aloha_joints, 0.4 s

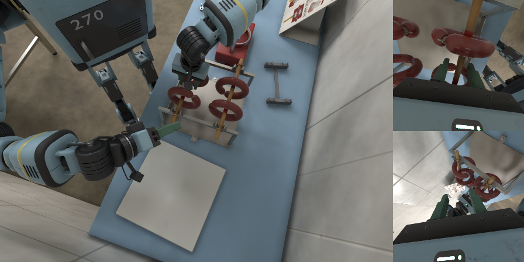R joints 72 35 -61 96 -67 54 65, 478 -11 274, -3 91 -42, -43 -39 -81, 48. L joints 105 40 -109 127 84 -74 35, 328 145 155, -5 -3 -100, -78 -62 5, 43. Torso joints 499. Base. Camera 675 -81 851, -25 21 -95, 54 84 4
[1.832, 0.703, -1.894, 2.212, 1.472, -1.288, 0.610, 0.39, 1.258, 0.611, -1.064, 1.671, -1.170, 0.938, 1.131, 0.44, 0.499, 0.000, 0.000, 0.000]

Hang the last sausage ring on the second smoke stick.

[1.846, 0.708, -1.882, 2.221, 1.490, -1.299, 0.610, 0.40, 1.258, 0.611, -1.063, 1.672, -1.170, 0.938, 1.131, 0.44, 0.498, 0.000, 0.000, 0.000]
